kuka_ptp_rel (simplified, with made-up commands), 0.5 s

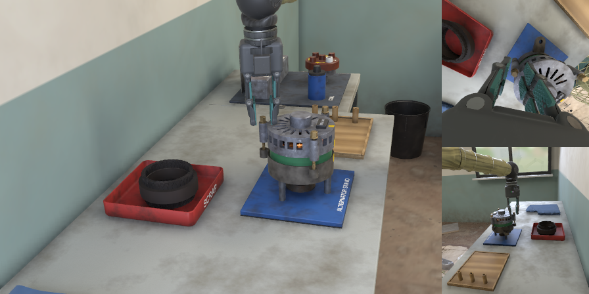R joints 128 29 53 87 124 78 136, 815 -150 941, 0 0 -100, -100 5 0, 28. Torso joints 431. Camera 893 836 1318, 1 -91 -41, -100 2 -6

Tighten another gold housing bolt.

PTP_REL {A1 0.63, A2 -0.04, A3 1.45, A4 -1.13, A5 0.47, A6 2.25, A7 -5.65}
